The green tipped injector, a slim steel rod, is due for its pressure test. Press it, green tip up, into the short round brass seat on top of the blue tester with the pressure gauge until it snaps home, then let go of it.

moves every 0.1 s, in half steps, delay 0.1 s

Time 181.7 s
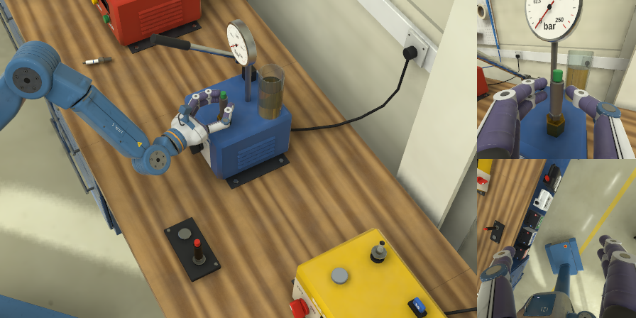C554 R410763331522597507450518415126t500425646i512574647m488574647e317725354 L491800513567500574574500433027t500523645i512478647m488478647e389746491

hold
Lt500503501i500503501m500503501
Lt500496499i500503499m500503499
Lt500485494i500511496m500511496
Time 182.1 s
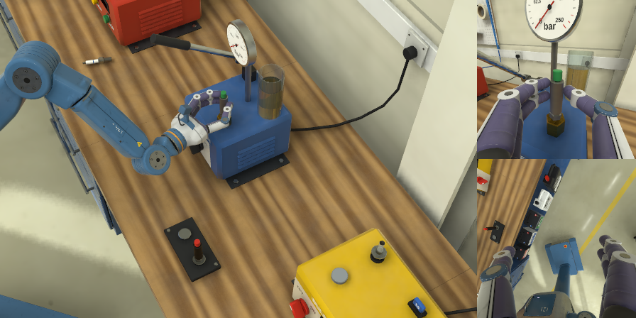C554 R410763331522597507450518415126t500425646i512574647m488574647e317725354 L491800513567500574574500433019t500520645i512483647m488483647e389746491

Lt500476489i500517493m500517493
Li500516493m500516493
Lt500479490i500517493m500517493
L493500504t500481491m500516493
L493504504t500481492i500516494m500515494
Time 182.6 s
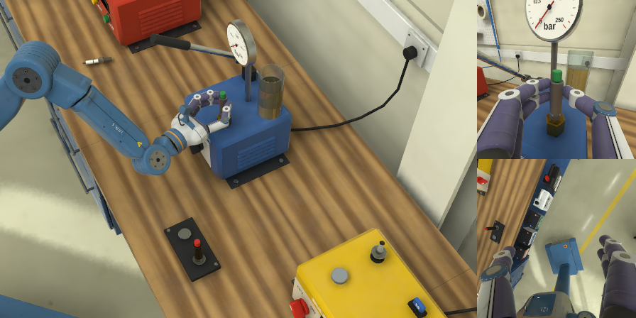C554 R410763331522597507450518415126t500425646i512574647m488574647e317725354 L491800513567500574574500433014t500516644i512485646m488485646e389746491

L495510505i500515494
L495516505
L496522505
L496526505t500482492m500514494
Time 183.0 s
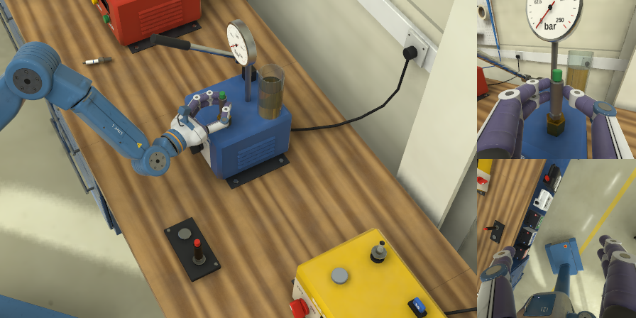C554 R410763331523597507451518415126t500425646i512574647m488574647e317725354 L491801513567499574574500432014t500516645i512485646m488485646e390747491

Li500513495m500513495
L496514505499500502500t500482492
L496508505t500483492i500512495m500512495
L496502507t500483493
